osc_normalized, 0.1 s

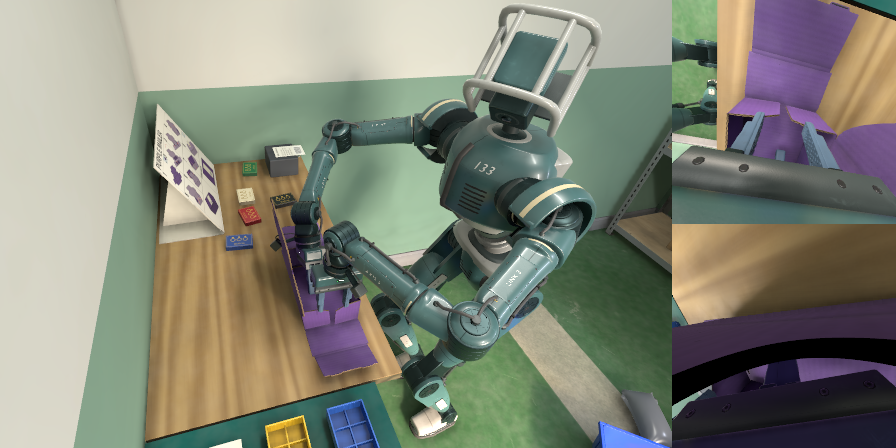R 493 -7 15, 3 49 -87, 1 -87 -49, 0. L 473 108 83, 3 0 -100, 100 0 3, 53. Base. Camera 697 683 832, -27 -73 -63, -95 30 6

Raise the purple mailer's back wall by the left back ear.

[-0.001, -0.019, 0.087, 0.000, 0.000, 0.000, 1.00, 0.000, 0.000, 0.000, 0.000, 0.000, 0.000, -0.01, 0.000, 0.000, 0.000]
